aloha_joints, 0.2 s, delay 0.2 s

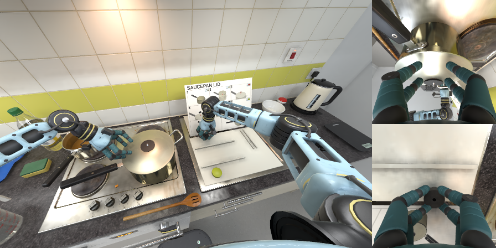R joints 70 41 -81 74 -103 82 124, 552 -252 55, 0 0 -100, 1 100 0, 13, tips 20 -15 130, 19 14 129, -19 16 130, -19 -11 129. L joints 84 57 -90 98 -65 65 31, 488 144 174, -2 -57 -82, 100 -4 0, 44, tips 19 30 131, 19 -30 131, -19 -30 131, -19 30 131. Torso joints 816. Base. Camera 134 -21 616, 68 -19 -71, -26 -97 0
[1.461, 0.987, -1.569, 1.709, -1.135, 1.129, 0.548, 0.39, 0.019, 0.030, 0.131, 0.019, -0.030, 0.131, -0.019, -0.030, 0.131, -0.019, 0.030, 0.131, 1.218, 0.713, -1.416, 1.299, -1.806, 1.423, 2.162, 0.11, 0.020, -0.015, 0.130, 0.019, 0.014, 0.129, -0.019, 0.016, 0.130, -0.019, -0.011, 0.129, 0.816, 0.000, 0.000, 0.000]

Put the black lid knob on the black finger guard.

[1.461, 0.988, -1.569, 1.710, -1.135, 1.129, 0.548, 0.39, 0.019, 0.030, 0.131, 0.019, -0.030, 0.131, -0.019, -0.030, 0.131, -0.019, 0.029, 0.131, 1.237, 0.724, -1.408, 1.321, -1.796, 1.449, 2.160, 0.00, 0.018, 0.001, 0.123, 0.019, -0.007, 0.119, -0.019, -0.010, 0.118, -0.019, 0.008, 0.119, 0.816, 0.000, 0.000, 0.000]
